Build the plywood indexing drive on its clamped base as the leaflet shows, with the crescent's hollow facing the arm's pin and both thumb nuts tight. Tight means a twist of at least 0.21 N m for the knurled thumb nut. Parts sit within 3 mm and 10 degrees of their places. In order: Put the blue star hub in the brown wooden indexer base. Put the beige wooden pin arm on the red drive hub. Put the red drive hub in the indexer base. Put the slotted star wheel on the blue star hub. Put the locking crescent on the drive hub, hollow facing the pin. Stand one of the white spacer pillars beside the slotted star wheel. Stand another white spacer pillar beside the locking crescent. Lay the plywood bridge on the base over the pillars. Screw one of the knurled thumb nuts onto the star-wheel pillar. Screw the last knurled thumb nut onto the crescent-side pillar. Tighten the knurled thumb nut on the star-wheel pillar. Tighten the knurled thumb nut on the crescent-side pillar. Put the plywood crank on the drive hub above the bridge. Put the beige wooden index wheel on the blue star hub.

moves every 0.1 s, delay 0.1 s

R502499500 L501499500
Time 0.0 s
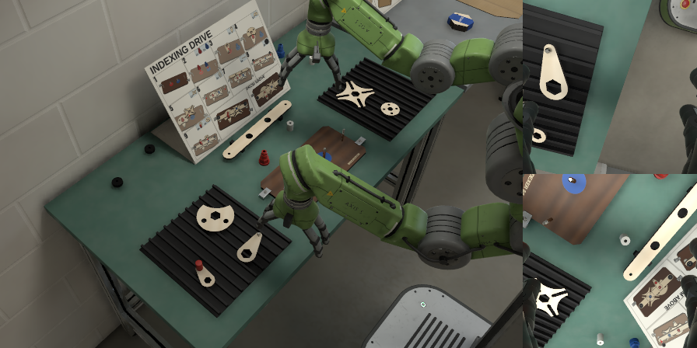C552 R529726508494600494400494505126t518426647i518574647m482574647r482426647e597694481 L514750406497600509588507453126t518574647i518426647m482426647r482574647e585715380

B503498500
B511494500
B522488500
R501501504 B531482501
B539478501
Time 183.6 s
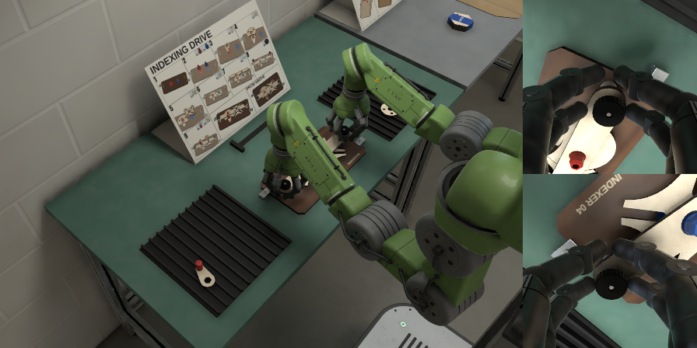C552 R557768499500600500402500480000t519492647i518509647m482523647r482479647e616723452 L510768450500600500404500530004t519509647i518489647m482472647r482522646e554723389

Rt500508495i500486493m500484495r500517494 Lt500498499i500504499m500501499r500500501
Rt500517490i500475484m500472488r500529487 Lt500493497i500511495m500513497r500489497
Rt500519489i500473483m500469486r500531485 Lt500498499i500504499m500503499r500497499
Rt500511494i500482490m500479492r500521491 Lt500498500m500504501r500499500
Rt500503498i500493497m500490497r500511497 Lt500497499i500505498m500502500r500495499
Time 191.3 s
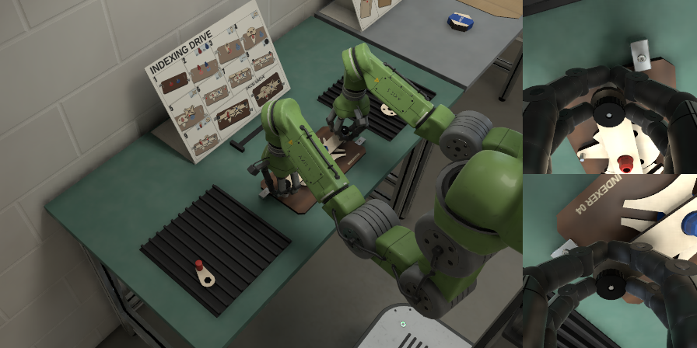C552 R557768499500600500402500480000t519494643i518504643m482520646r482481646e616723452 L508768452500600501447500585000t519506646i518493646m482478646r482520647e552725392

Rt500496501i500505502m500497499r500505498 L502499500500503501500
Rr500505499 L502499500500504500500
Rm500496499 L501499500500504500500
Rt500509496i500488494m500483494r500519493 L501499500500506500500
Rt500519491i500474485m500470487r500532485 L501499500500508500500
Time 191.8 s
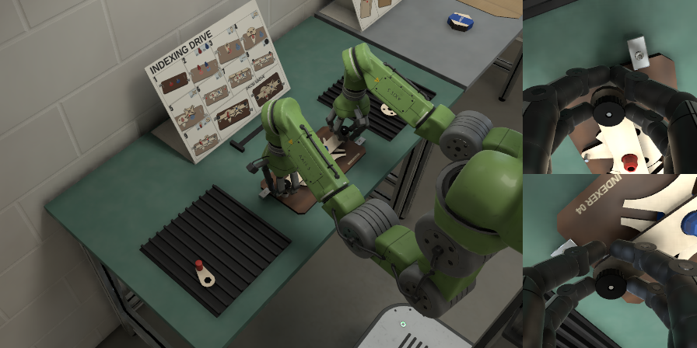C552 R557767499500600500402500480002t519490644i518508645m482522646r482480647e616723452 L508768453500600501452500588000t519506646i518493646m482478646r482520647e552725392

Rt500521489i500471481m500464482r500537480 L500500500500509500500
Rt500513493i500481488m500472488r500529486 L500500500500509500500
Rt500506497i500490495m500482493r500519492 L500499500500509500500
Rt500498500i500499500m500492498r500509497 L501499500500509500500
Rt500495501i500504502m500497499r500505498 L501499500500506501500
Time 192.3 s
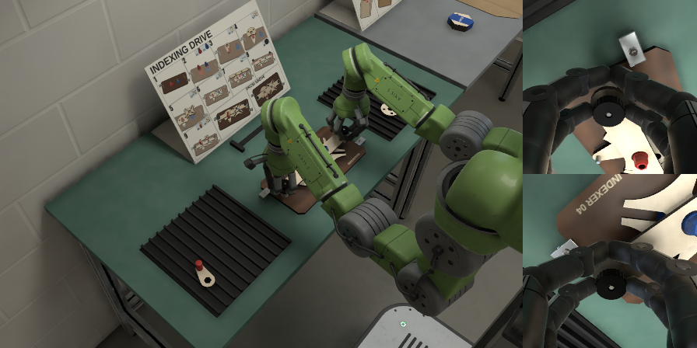C552 R557768499500600500402500479000t519494643i518505643m482521646r482481646e616723452 L508768453500600500466500594000t519506646i518493646m482478646r482520647e551726393

Rt500496501i500504502m500496499
Rt500498501r500506498
Rt500509496i500488494m500482494r500519493
Rt500519490i500475484m500470486r500531485
Rt500521488i500471480m500464481r500537480
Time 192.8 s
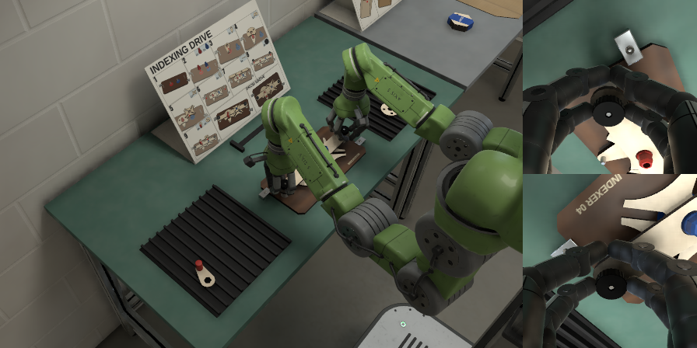C552 R557768499500600500402500480000t519493643i518505643m482521646r482481646e616723452 L508768454499600500471500596000t519506646i518493646m482478646r482520647e551726393

Rt500513494i500482489m500473488r500528487
Rt500505498i500491496m500483494r500518493
Rt500498501i500501501m500493499r500508498
Rt500496501i500505502m500497499r500505499
Rm500496499
Rt500502499i500497499m500490497r500512496
Rt500513494i500482490m500476490r500525489
Rt500522488i500470480m500464482r500537480
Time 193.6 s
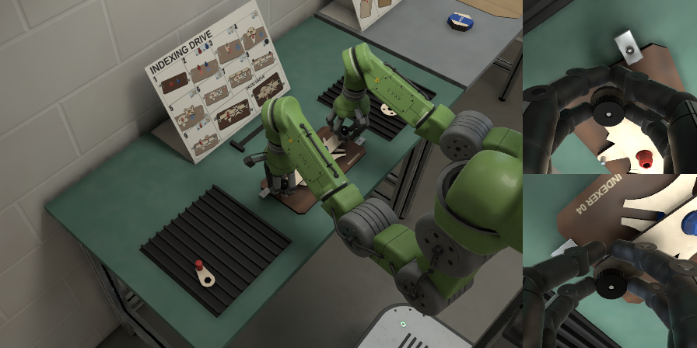C552 R557767499500600500402500480001t519491644i518508645m482522646r482480647e616723452 L508768454499600500471500596000t519506646i518493646m482478646r482520647e551726393

Rt500517490i500475484m500467484r500534482
Rt500510495i500485491m500476490r500525489
Rt500502499i500494498m500486496r500515495
Rt500495502i500504502m500496499r500505499
Ri500505502m500496499
Rm500496499
Rt500507496i500490495m500484494r500517493
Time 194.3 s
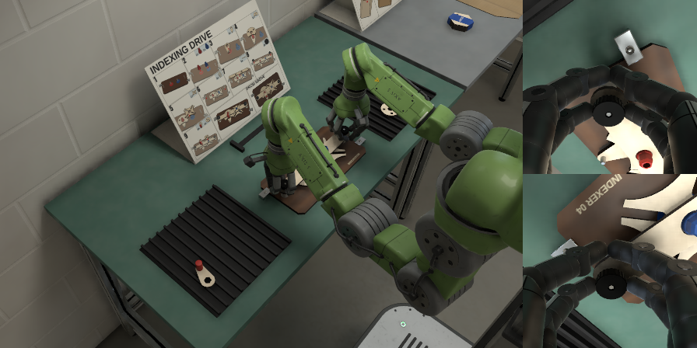C552 R557767499500600500402500480001t519490644i518507644m482522646r482480647e616722452 L508768454499600500471500596000t519506646i518493646m482478646r482520647e551726393

Rt500518491i500476486m500471487r500530485
Rt500522488i500470481m500464482r500537480
Rt500514493i500480488m500471487r500529486
Rt500507497i500489495m500481493r500520492
Rt500499500i500498500m500491497r500510497
Rt500496501i500504502m500497499r500505499
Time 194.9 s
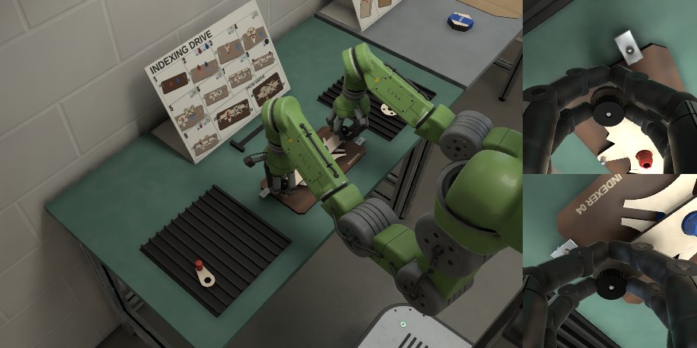C552 R557768499500600500402500479000t519494643i518505643m482521646r482481646e616723452 L508768454499600500471500596000t519506646i518493646m482478646r482520647e551726393

Rt500496501
Rt500498501
Rt500508497i500490495m500484495r500517494
Rt500518492i500476486m500471488r500530486
Rt500521488i500471481m500464482r500537480
Rt500514492i500479487m500471487r500530485
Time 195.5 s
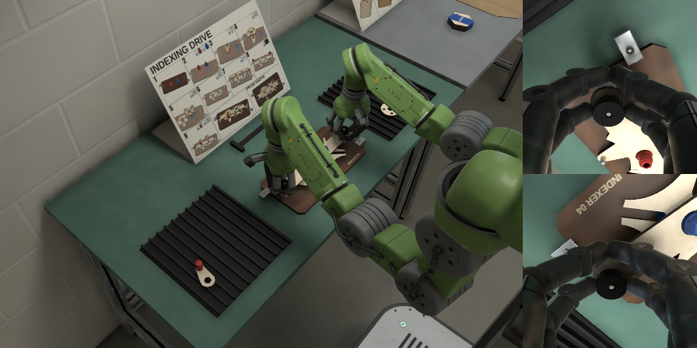C552 R557768499500600500402500480000t519494643i518505643m482521646r482481646e616723452 L508768454499600500471500596000t519506646i518493646m482478646r482520647e551726393

Rt500506496i500489494m500481493r500520492 Lt500498499i500503499
Rt500499500i500499500m500491498r500510497 Lt500502500i500499500m500506500r500493499
Rt500496501i500504502m500497499r500505498 Lt500507500i500494500m500508500
Ri500504502m500496499r500505498 Lt500508500i500492500m500509500
Rt500499500i500501500m500494498r500508497 Lm500510499r500491499
Rt500508497i500488494m500482494r500519493 Li500497501m500511499r500490499
Rt500517492i500477487m500471488r500529487 Lt500500501m500512498r500488498
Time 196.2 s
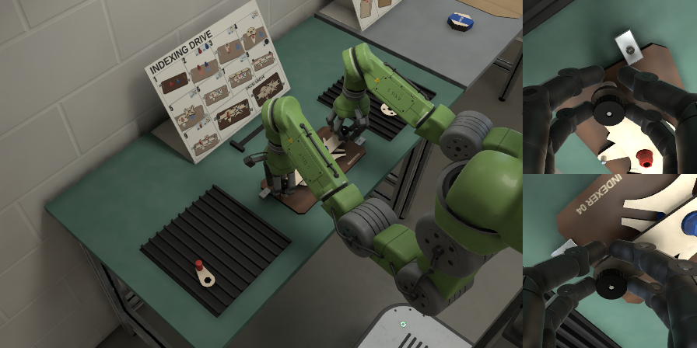C552 R557767499500600500402500480001t519490644i518508645m482522646r482480646e616723452 L508767454500600500471500596012t519514646i518487646m482480648r482520648e551726393

Rt500518490i500475484m500467484r500533483 Li500501500m500514497r500487497
Rt500512494i500483490m500474489r500527488 Lt500499500m500515496r500485496
Rt500505498i500492497m500484495r500517494 Lt500499500m500517495r500484495
Rt500498501i500502501m500494498r500507498 Lm500518495r500483495
Rt500496501i500504502m500496499r500505499 Lt500499500i500501500m500519494r500482494
Rm500496499 Lm500521493r500480493
Rt500499500i500501500m500493498r500508498 Lm500522492r500479492
Rt500509496i500489494m500483494r500518493 Lm500523491r500478491
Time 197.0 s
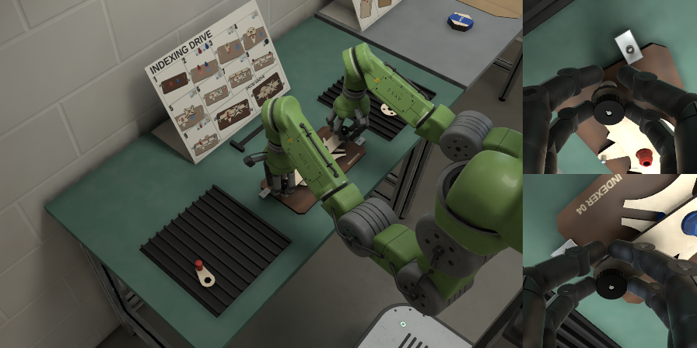C552 R557767499500600500402500480002t519490644i518508645m482522646r482480647e616723452 L508767454500600500471499596010t519513647i518487647m482480649r482520649e551726393

Rt500517492i500478487m500473488r500528487 Lm500524491r500477491
Rt500517491i500477486m500470486r500531484 L501501499m500526490r500476490
Rt500510495i500484492m500477491r500524490 Lm500527489r500475489
Rt500503499i500494498m500487496r500514495 Lm500528488r500474489
Rt500496501i500504502m500496499r500505499 Lm500529487r500473488
Rt500496501r500505499 Lm500530486r500472487
Rm500496499 Lm500531486r500470486
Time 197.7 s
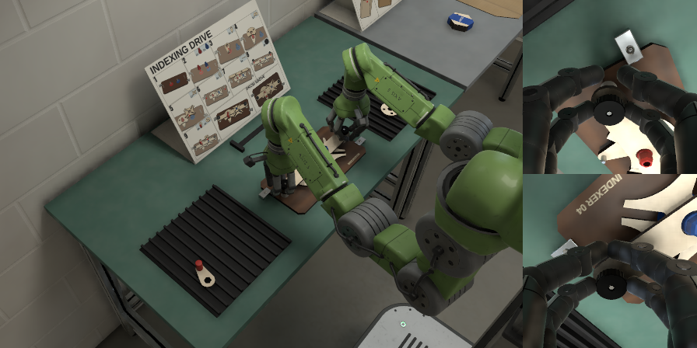C552 R557767499500600500402500480000t519491644i518506644m482522646r482481647e616723452 L508767454500600500471500596010t519513647i518487647m482481649r482519649e551726393

Rt500505498i500494497m500488496r500513495 Lm500532485r500469486
Rt500514494i500482491m500477491r500524490 Lm500533484r500468485
Rt500519490i500474484m500468485r500533483 Lm500534484r500467484
Rt500512494i500482490m500475490r500526489 Lm500535483r500466483
Rt500505498i500492496m500485495r500516494 Lm500536482r500465482
Rt500498501i500502501m500495499r500506498 Lm500537481r500464482
Rt500497501i500503502m500496499r500505499 Lm500538480r500463481
Rm500496499 Lm500538479r500462480
Rt499500500i500499500m500494498r500508498 Lm500539478r500462479
Rt500508496i500489494m500484494r500518493 Lm500540478r500461478
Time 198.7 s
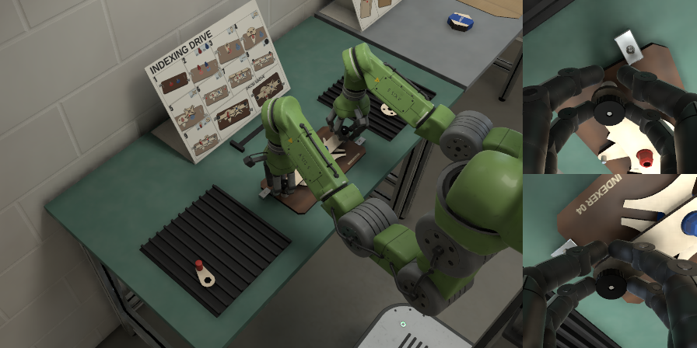C552 R557767499500600500402500480000t518492644i518505644m482521646r482481647e616723452 L508767453500600500471500596010t519513647i518487647m482481648r482519648e551726393

Rt500515493i500479488m500474489r500527488 Lm500541477r500460477
Rt500513494i500482490m500476490r500525489 Lr500459477
Rt500505499i500493497m500486496r500515495
Rt500497502i500503502m500496500r500505499
Rt500497501
Rm500496499
Rt500504498i500495497m500489496r500511496
Rt500510495i500487493m500482493r500519492
Rt500511495i500484492m500479492r500522491
Rt500505498i500492497m500487496r500514495
Rt500498501i500502501m500496499r500505498
Ri500502501r500505499
hold
Rt500501500i500499500m500494499r500508498
Rt500507497i500490495m500486495r500516494
Rt500512494i500483491m500479492r500523491 L501500499500501500500
Rt500510496i500486493m500481493r500520492 L500500500500505500500
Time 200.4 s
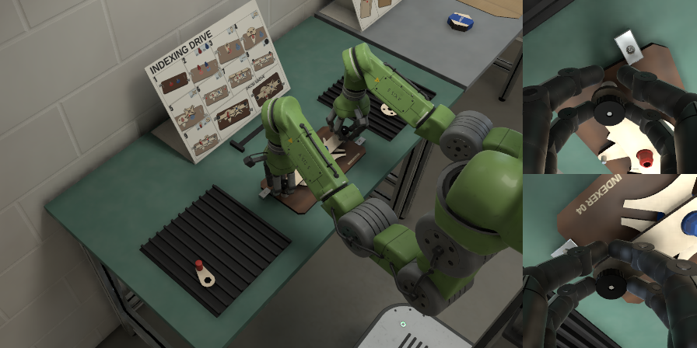C552 R557767499500600500402500480000t518493644i518506644m482521646r482481647e616723452 L508767453500600500471500596010t519513647i518487647m482481648r482519648e551726393

Rt500502500i500497499m500492498r500509497 L500500500500508500500
Rt500498501i500502501m500496499r500505499 L501500500500509500500
L500500501500509500500
L501500500500507500500
Rt500503498i500496498m500491497r500510496 L501500500501505500500m500541477
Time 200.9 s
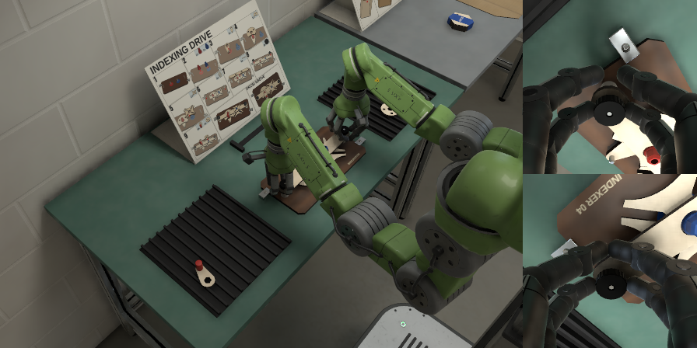C552 R557767499500600500402500480000t518492645i518507645m482522646r482480647e616723452 L507767454500600500483500599010t519513647i518487647m482481648r482519648e551726394

Rt500508496i500489495m500485495r500516494 L501500500501504500500
Rt500509496i500487494m500483494r500518493 L501499499500499500500
Ri500489495
Rt500507497
Ri500490495
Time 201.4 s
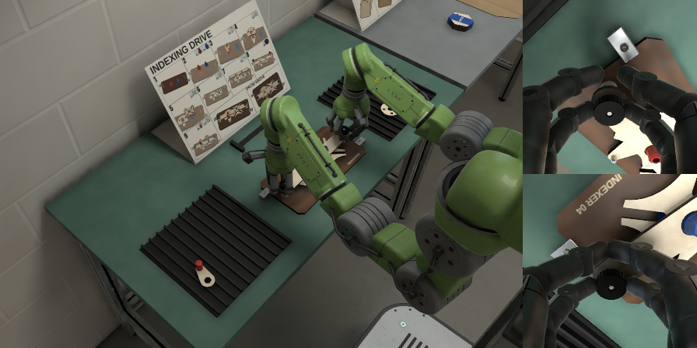C552 R557768499500600500402500480000t518493644i518505644m482521646r482481646e616723452 L507767454500600500484500599010t519513647i518487647m482481648r482519648e551726394

Rt500506497
Rt500505497i500492496m500484495r500517494
Rt500499499i500499498m500487497r500513496
Rt500492501i500509502m500492500r500507499
Rt500488502i500514503m500494500r500504500
Rt500491502i500512503m500493500r500505500
Rt500496501i500506501m500492499r500507499
Rt500500501m500491499r500508499
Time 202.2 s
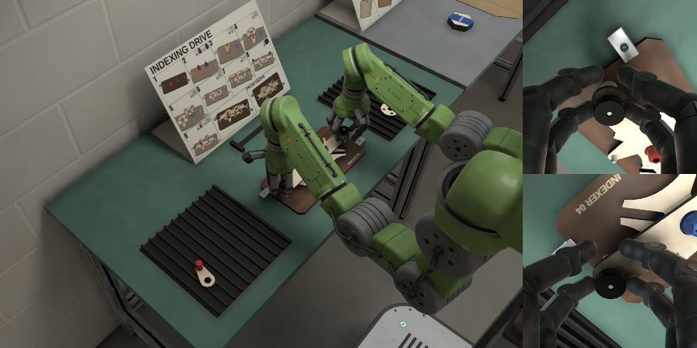C552 R557767499500600501402500480019t518482646i518517646m482521648r482479648e616722452 L507767454500600501484500599010t519513647i518487647m482481648r482519648e551726394

Rt500501500i500499500m500490498r500509498
Rt500502500m500489497r500510497
R501501499500502500500t500502500i500497500m500494498r500506498
R501501499500505500500t500502499i500496498m500489496r500511496
R500501499500508500500t500509496i500485493m500478491r500521491
R499500499500509500500t500516492i500476488m500468485r500531485
R499500499500510500500t500518491i500475486m500463481r500536481
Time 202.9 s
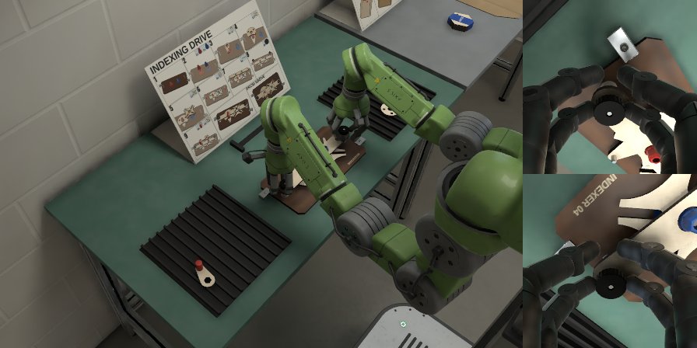C552 R556767499500600501401500486009t518487645i518511644m482521648r482480647e616723452 L507767454500600500484500599010t519513647i518487647m482481648r482519648e551726394

R500500500500510500500t500510495i500486493m500465483r500534483
R500500500500508500500t500503499i500496499m500474490r500525490
R500500500500506500500t500496502i500506503m500484495r500515495
R500500501500505500500t500492503i500511505m500490498r500509498
R501500501500504500500
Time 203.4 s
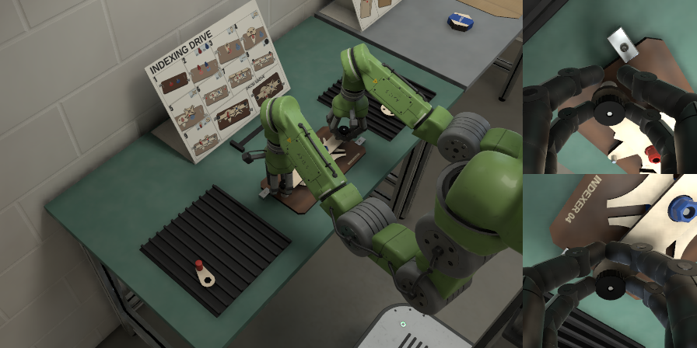C552 R556767498500600501400500501000t518491643i518504642m482520647r482480647e615724452 L507767454500600501484499599010t519513647i518487647m482481648r482519648e551726394

R501500500500503500500t500501499i500499499m500482494r500517494
R501500499500503500500t500511495i500484492m500471488r500527488
R500500499500505500500t500518491i500475485m500462480r500537481
R500500500500507500500i500481489
R500499500500508500500t500507497i500491495m500469485r500530486
